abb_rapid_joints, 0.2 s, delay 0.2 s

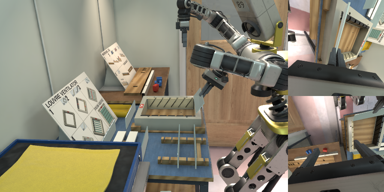R joints 141 52 -107 95 -57 111 -135, 381 -269 346, 0 0 -100, 0 100 0, 110. L joints 107 2 -97 131 72 -96 36, 307 -19 132, 57 1 -82, 82 -5 57, 3. Torso joints 359. Base. Camera 456 1214 609, 11 -93 -36, -99 -9 -6
T_ROB_R: MoveAbsJ [140.7,51.8,-106.9,95.1,-56.8,110.8,-135.3], vmax, fine, tool0;
T_ROB_R: g_MoveTo 110.0;
T_ROB_L: MoveAbsJ [107.3,2.4,-97.0,131.0,72.0,-96.4,36.0], vmax, fine, tool0;
T_ROB_L: g_MoveTo 3.2;
Set_torso [358.8];
Set_base [0.0,0.0,0.0];

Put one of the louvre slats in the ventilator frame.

T_ROB_L: MoveAbsJ [105.9,2.0,-99.5,129.3,69.3,-95.1,35.3], vmax, fine, tool0;
T_ROB_L: g_MoveTo 0.0;
